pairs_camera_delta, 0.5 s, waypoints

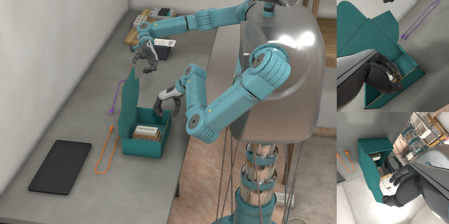R -116 -192 2077, -46 45 -76, 78 62 -10, 40, tips 15 19 124, 21 74 125, 4 75 125. L -1 5 2018, 0 84 54, 98 10 -15, 36, tips 15 -21 124, 21 -73 126, 4 -72 126. Base. Camera 2026, 1 -84 -54

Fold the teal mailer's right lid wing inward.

R: position x=-10 y=+9 z=-43 rotation rx=+11.5 ry=-26.9 rz=+6.3 grip=-1 thumb thumb_x=+0 thumb_y=+0 thumb_z=+0 | L: position x=+0 y=+0 z=+0 rotation rx=+0.0 ry=+0.0 rz=+0.0 grip=-1 thumb thumb_x=+0 thumb_y=+0 thumb_z=+0 index index_x=+0 index_y=+0 index_z=+0 middle middle_x=+0 middle_y=+0 middle_z=+0 | base forward=+0 left=+0 turn_left=+0.0
